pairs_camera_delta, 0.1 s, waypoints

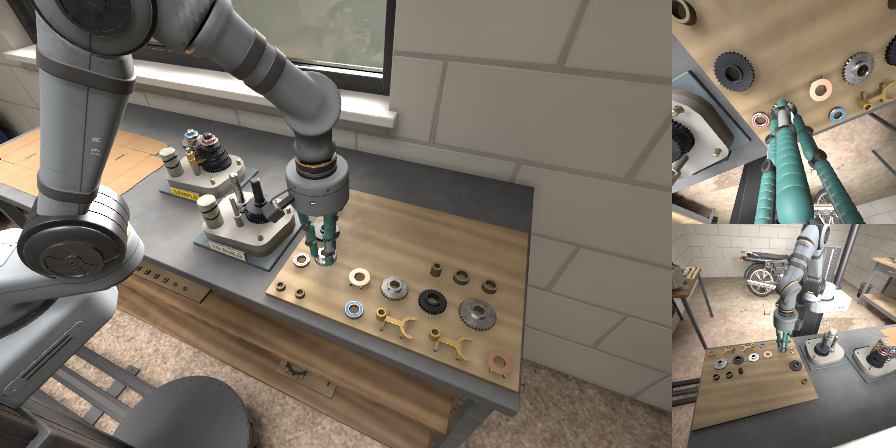R -22 53 648, 4 71 70, 99 7 -13, 28. Base. Camera 557, -4 -71 -70

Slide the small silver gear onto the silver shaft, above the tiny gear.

position x=-46 y=-59 z=-9 rotation rx=-0.1 ry=-0.1 rz=+0.0 grip=-9 | base forward=+0 left=+0 turn_left=+0.0
